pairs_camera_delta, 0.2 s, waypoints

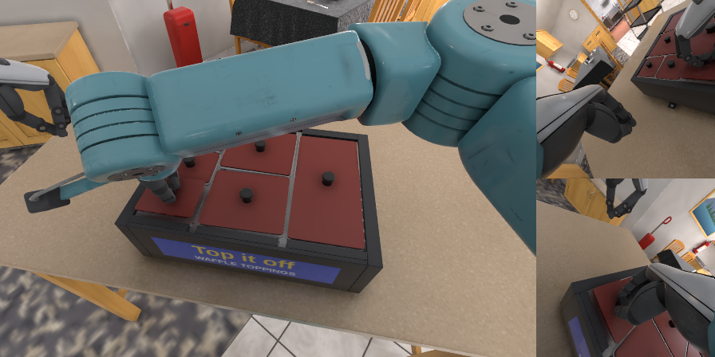R -159 18 406, -1 65 76, -33 -72 61, 11, tips 14 34 123, 21 60 124, 4 59 125. L -350 -82 423, 0 64 77, -57 63 -53, 0, tips 10 -44 121, 22 -47 125, 4 -53 126. Base. Head 0 50. Camera 458, 0 -64 -77

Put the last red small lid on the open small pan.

R: position x=+0 y=+4 z=+5 rotation rx=-0.3 ry=+0.2 rz=+0.2 grip=-11 thumb thumb_x=+1 thumb_y=+12 thumb_z=-4 index index_x=-1 index_y=-8 index_z=-3 middle middle_x=+0 middle_y=-4 middle_z=-2 | L: position x=+0 y=+0 z=+0 thumb thumb_x=+1 thumb_y=+0 thumb_z=+0 index index_x=+0 index_y=+0 index_z=+0 middle middle_x=+0 middle_y=+2 middle_z=-1 | base forward=+0 left=+0 turn_left=+0.0 | head pan=+0.1 tilt=+0.0
